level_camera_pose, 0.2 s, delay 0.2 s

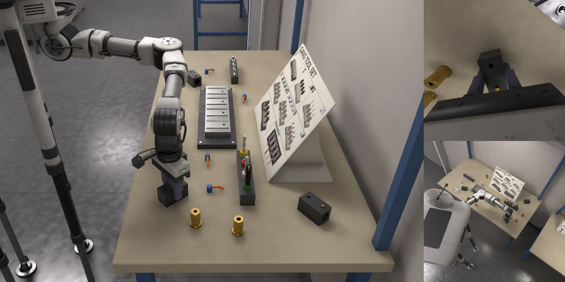R -111 723 791, 0 100 1, -65 0 76, 40. Base. Camera 1610, 0 57 82, 100 0 0
R472681448500600501435500576040 B500500500

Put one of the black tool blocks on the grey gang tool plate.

R473675449501600501430500572030
